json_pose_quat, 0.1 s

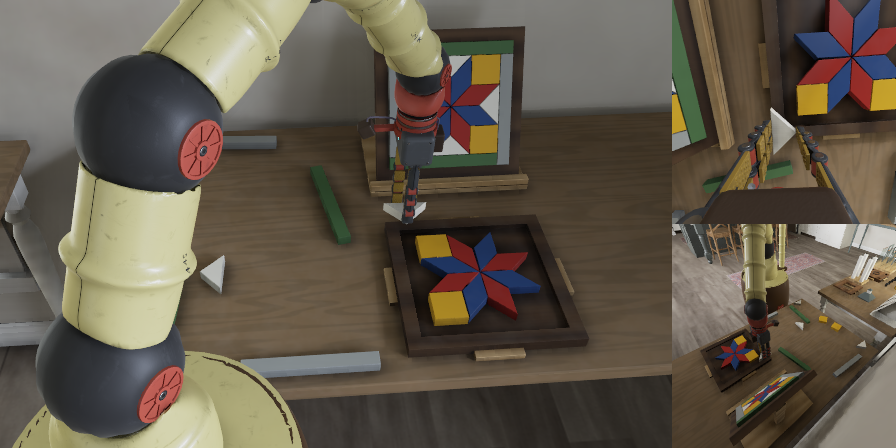R 533 -374 85, 0 1 -100, -100 3 0, 38. Base. Camera -317 -177 870, 72 -6 -70, -8 -100 0
{"arm": {"position": [0.533, -0.374, 0.085], "rotation": [0.005, -0.696, 0.718, 0.003], "gripper": 0.038}, "base": [0.000, 0.000, 0.000]}

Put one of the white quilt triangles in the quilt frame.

{"arm": {"position": [0.515, -0.423, 0.082], "rotation": [0.001, -0.702, 0.712, 0.003], "gripper": 0.032}}
